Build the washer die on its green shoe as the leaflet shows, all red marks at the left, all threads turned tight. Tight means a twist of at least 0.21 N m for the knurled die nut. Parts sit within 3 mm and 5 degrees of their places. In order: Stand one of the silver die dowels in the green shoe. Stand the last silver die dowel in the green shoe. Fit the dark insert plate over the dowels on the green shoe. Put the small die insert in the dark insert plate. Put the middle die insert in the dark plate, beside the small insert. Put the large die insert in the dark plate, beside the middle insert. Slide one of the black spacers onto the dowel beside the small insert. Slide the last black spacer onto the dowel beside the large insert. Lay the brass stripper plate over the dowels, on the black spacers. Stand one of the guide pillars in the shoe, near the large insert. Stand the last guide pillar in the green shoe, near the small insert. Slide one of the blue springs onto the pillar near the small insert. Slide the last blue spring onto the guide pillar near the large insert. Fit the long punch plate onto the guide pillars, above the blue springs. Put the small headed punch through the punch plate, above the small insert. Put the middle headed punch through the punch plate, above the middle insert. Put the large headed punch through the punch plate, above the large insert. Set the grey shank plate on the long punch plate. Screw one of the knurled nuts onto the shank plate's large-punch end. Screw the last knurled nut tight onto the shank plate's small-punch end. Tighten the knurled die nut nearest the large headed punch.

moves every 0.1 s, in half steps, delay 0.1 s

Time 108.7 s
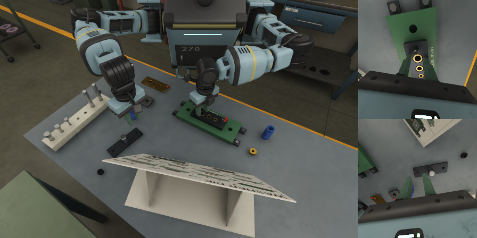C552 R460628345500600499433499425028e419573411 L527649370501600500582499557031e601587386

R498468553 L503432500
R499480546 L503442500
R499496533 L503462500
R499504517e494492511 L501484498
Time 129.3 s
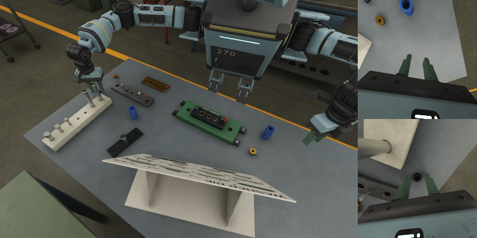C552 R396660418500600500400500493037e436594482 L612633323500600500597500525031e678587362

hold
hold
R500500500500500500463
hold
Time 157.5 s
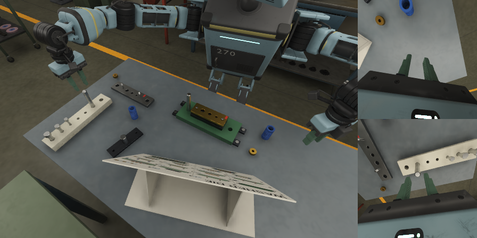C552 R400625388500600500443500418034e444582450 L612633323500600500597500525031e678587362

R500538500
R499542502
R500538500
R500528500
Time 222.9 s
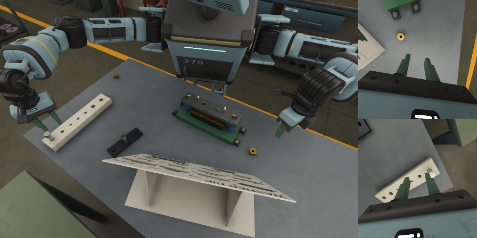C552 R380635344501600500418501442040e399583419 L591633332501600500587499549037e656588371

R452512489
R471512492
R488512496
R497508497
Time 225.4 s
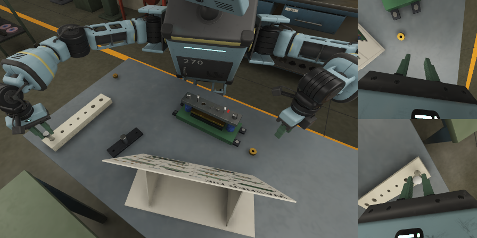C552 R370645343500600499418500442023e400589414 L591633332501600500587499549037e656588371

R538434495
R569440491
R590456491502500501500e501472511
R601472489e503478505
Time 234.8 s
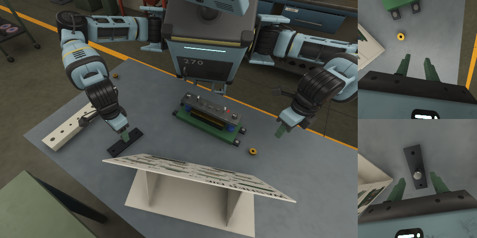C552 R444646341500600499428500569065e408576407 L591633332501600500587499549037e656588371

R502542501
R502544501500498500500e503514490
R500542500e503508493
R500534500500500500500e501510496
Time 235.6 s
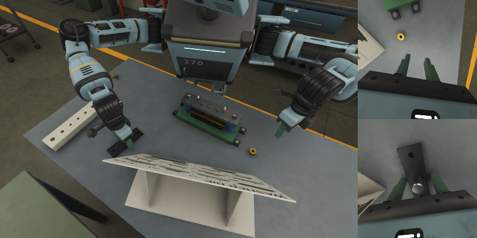C552 R444661341500600500427500569065e408582404 L591633332501600500587499549037e656589371

R500500500500500500460
R500500500500500500460
R500498500500500500490
R500490500500500500490
R502478501500498500490
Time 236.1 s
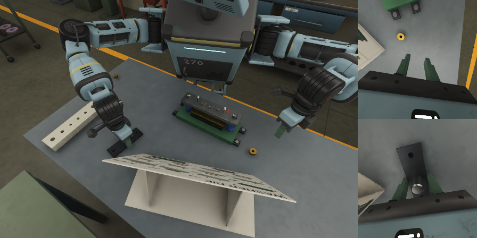C552 R444661341500600500427500569048e408582404 L591633332501600500587499549037e656589371

R517450504500482500500
R538428510500464500500
R563422518500454500500
R579432523500450500500
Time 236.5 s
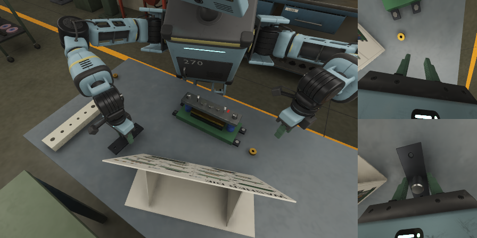C552 R448652342500600500419500558048e409578405 L591633332501600501587499549037e656589371

R589446526500448500500e529464483
R591458527500450500500
R594460527500450500500
R594462530501450498500
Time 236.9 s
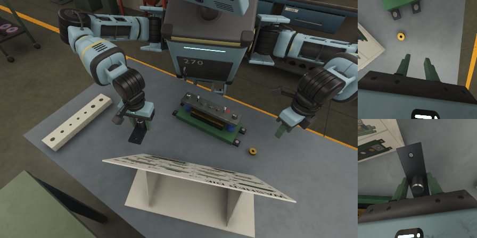C552 R467640347500600500403500523048e415571401 L591633332501600500587499549037e656588371

R595460528500448497500
R595462528500448500500e551474472
R594462527500450500500e558474470
R595460528500450500500e560478471
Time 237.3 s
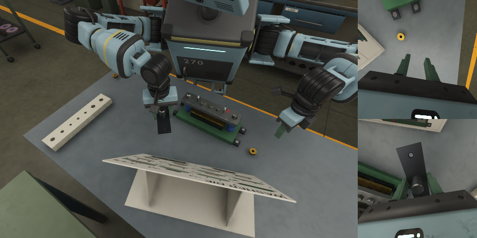C552 R488633353500600500401500483048e425566395 L591633332501600501587499549037e656588371

R594460527500450500500e564480472
R594462527500450500500e567482474
R594462527500450497500e569486476
R591466527500452497500e569488479
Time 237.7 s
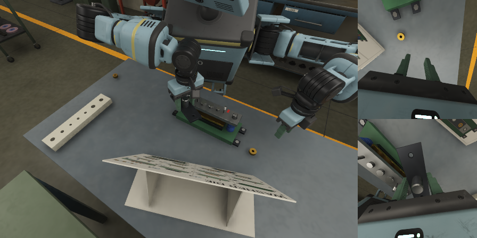C552 R509625359499600500415500447048e439562388 L591633332501600501587499549037e656588371

R584474527500456500500e570492480
R574486524500462500500e564494485
R554500516500472500500
R534508509500482500500
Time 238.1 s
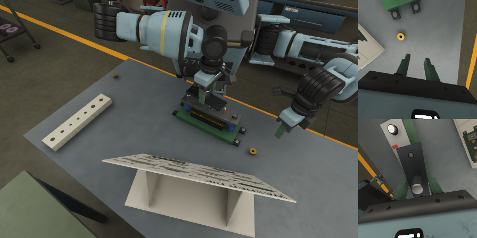C552 R528620364500600500438500421048e454560383 L592633332501600500587499549037e656588371

R515512504501492498500
R504508501
R500502500498500499500
hold
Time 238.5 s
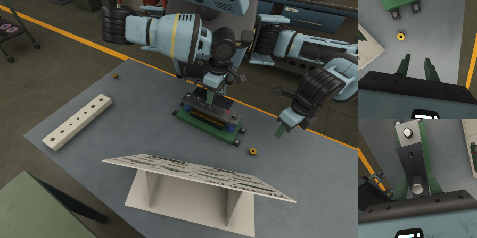C552 R533623365500600500445500416048e458562382 L591633332501600500587499549037e656588371

R499496502
hold
hold
hold
R500500500
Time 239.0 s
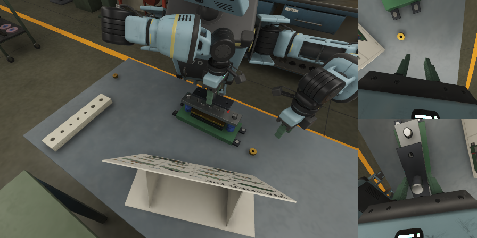C552 R533623365500600500445500416048e458562382 L591633332501600500587499549037e656588371

R499504502
R499506502
R497506500
R500506500
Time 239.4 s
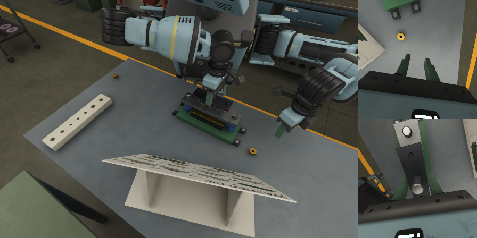C552 R533625366500600500445500416048e458562381 L591633332501600500587499549037e656588371

R500506500
R500508500
R500510500
R500514503
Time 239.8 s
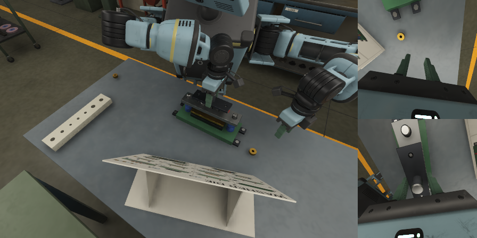C552 R533627365500600500445500416048e458564381 L591633332501600500587499549037e656588371

R500518503499498502500
R499516502
R500512500
hold
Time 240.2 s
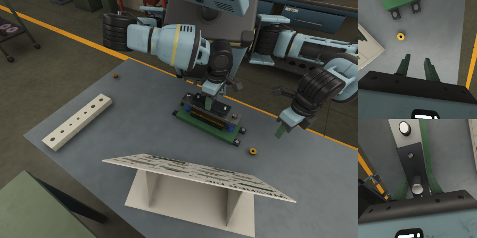C552 R533632365500600499446499416048e458565380 L592633332501600500587499549037e656588371

R500502500
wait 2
R500506500500500500510
R500506500500500500505
hold
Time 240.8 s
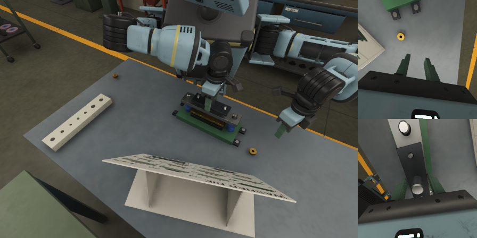C552 R533632365500600499446500416058e458566380 L591633332501600500587499549037e656588371

hold
R499496502
R500490500
R498472499
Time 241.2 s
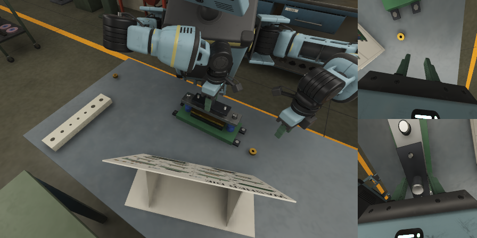C552 R532632366500600499446499416053e458566380 L591633332501600500587499549037e656588371

R496448499
R480436496
R454436491
R428458488e437484527
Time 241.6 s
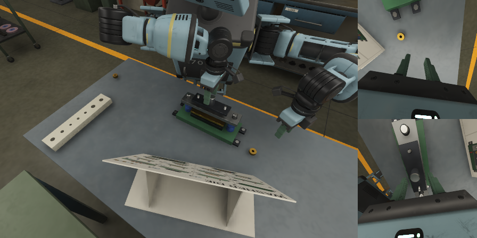C552 R529621365500600499446499416053e456562382 L592633332501600500587499549037e656588371

R412490485
R405514484502502501500
R405520484
R405522484
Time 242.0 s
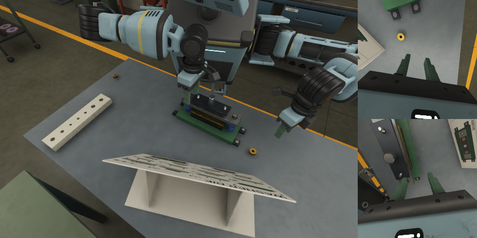C552 R510619362500600500445500416053e440562388 L591633332501600500587499549037e656588371

R405522484e425522535
R415526488
R429530489
R449532490
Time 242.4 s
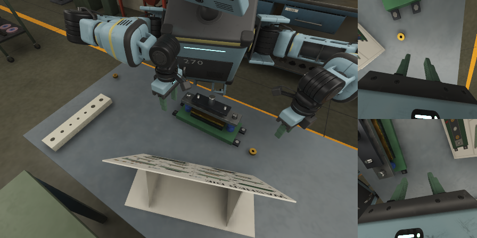C552 R492624360500600500445500416053e424568395 L591633332501600500587499549037e656588371

R471530495
R488526498
R497516500
R500508500
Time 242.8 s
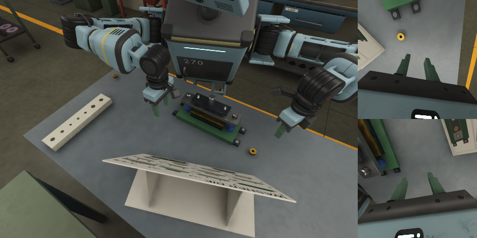C552 R484631359500600500445500416053e418573397 L591633332501600500587499549037e656588371

R500504500
hold
hold
R500500500 B499500500
B493502497
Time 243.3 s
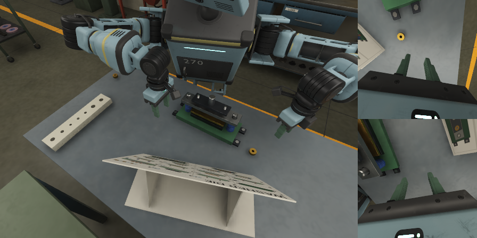C552 R484632359499600500445500416053e418573397 L591633332501600500587499549037e656588371

B482506491
B469509485
B457513480
B448515476
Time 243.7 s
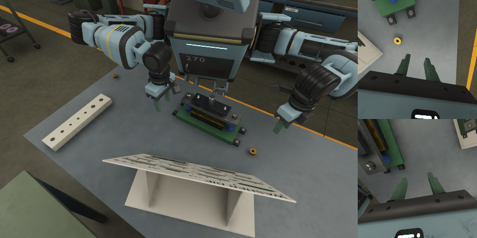C552 R486632369500600500442500418053e420573407 L592633338501600501589499546037e658588375

B443517473
B442517473
B444517474
B449516476
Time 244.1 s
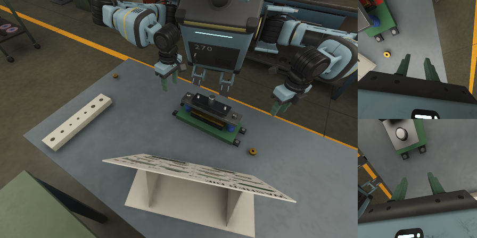C552 R492632397499600500436499423053e429573438 L596633358501600500592499538037e664588388

B456514479
B466510483
B478506489
B491502495
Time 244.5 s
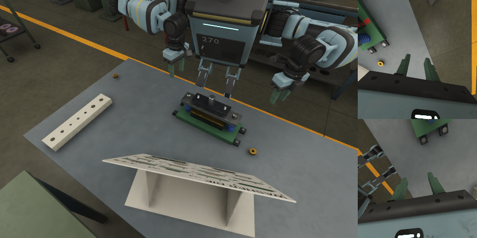C552 R498631416499600500431499427053e439573463 L599633371500600500594500533037e669588397

hold
hold
hold
hold
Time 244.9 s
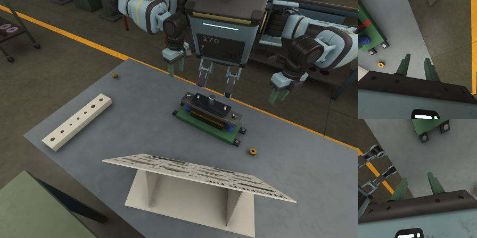C552 R498632416499600500431500428053e440573466 L599633371501600500595499532037e670588398

hold
hold
hold
R485500506500498500500
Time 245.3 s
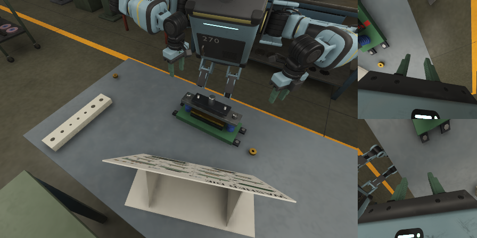C552 R498632417499600500431500428053e440573466 L599633371501600500595499532037e670588398

R467502512500494500500
R440504521500490500500
R419506527500486500500
R405506531500482500500
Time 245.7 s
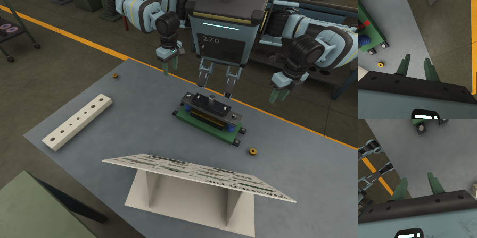C552 R488632420499600500435499424053e435575472 L599633371501600500595499532037e670588398

R400506535500482500500e455524584
R400506535500482500500e462522585
R400506535500480500496e471522580
R398506533502480501500e476524578
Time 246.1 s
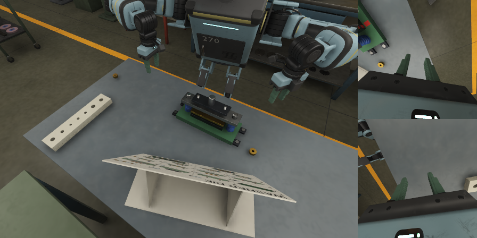C552 R466634428500600499447499415053e426581490 L599633371501600500595499532037e670588398

R398506533500482500500e482526573
R398508533500482500500e486524571
R400508535500482500495
R398506533502480501500
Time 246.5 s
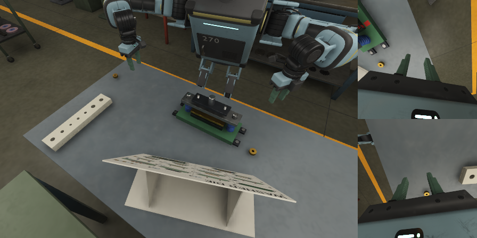C552 R444635436500600499459500409044e421586507 L599633371501600500595499532037e670588398

R398508533502480501500
R401518533499482502500
R408528531499482502500
R423542525500482500500
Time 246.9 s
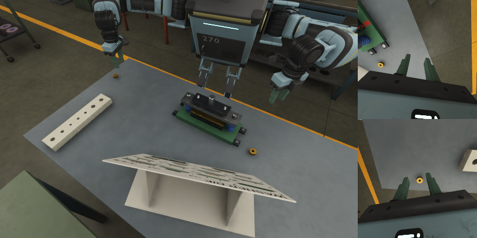C552 R422639444500600499473499404044e421592519 L599633371501600500595499532037e670588398

R441554519502484501500
R467554512502488501500
R486542504499492502500
R497528500
